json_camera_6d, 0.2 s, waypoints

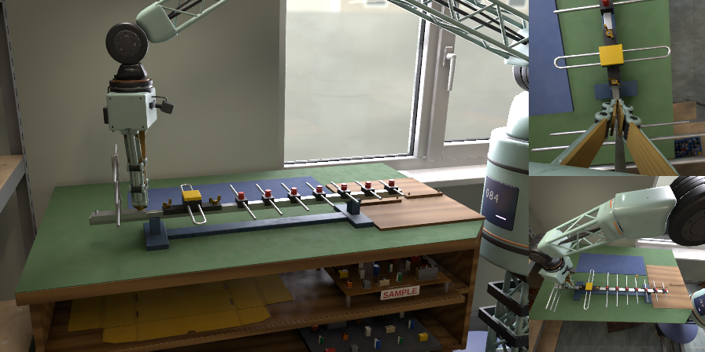R -284 45 1164, 0 96 30, 3 30 -96, 3. Base. Camera 1293, 0 -96 -29
{"arm": {"position": [-0.284, 0.045, 1.164], "rotation": [1.000, -0.006, 0.024, 0.025, 0.295, -0.955], "gripper": 0.003}, "base": [0.000, 0.000, 0.000]}

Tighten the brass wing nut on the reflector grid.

{"arm": {"position": [-0.284, 0.045, 1.163], "rotation": [1.000, 0.004, 0.000, -0.001, 0.291, -0.957], "gripper": 0.000}, "base": [0.000, 0.000, 0.000]}
